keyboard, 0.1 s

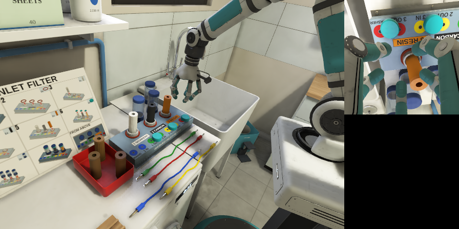R 110 434 784, -6 100 -5, -99 -5 14, 56, tips 0 -36 146, 34 -11 146, 21 29 146, -21 29 147, -34 -11 146. Base. Camera 599, 8 57 82, 99 -14 0

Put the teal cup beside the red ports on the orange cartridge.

> d8 f19 s1 i1 e1 l1
